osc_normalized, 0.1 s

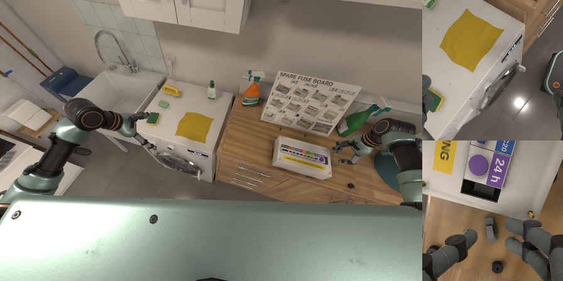R 410 -626 114, 0 0 -100, 100 3 0, 29, tips 0 -25 146, 12 21 147, -12 21 147. L 438 269 257, 35 -32 -88, -92 -32 -25, 126, tips 0 75 145, 12 -74 147, -12 -74 147. Base. Camera 119 1 760, 49 1 -87, 3 -100 0

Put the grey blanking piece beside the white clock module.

[-0.005, -0.045, -0.004, 0.004, 0.001, 0.029, 0.59, 0.000, 0.000, 0.000, 0.000, 0.015, 0.006, 0.000, 0.017, 0.005, 0.000, 0.000, 0.000, 0.000, 0.000, 0.000, -1.00, 0.000, 0.000, 0.000, 0.000, 0.000, 0.000, 0.000, 0.000, 0.000, 0.000, 0.000, 0.000]
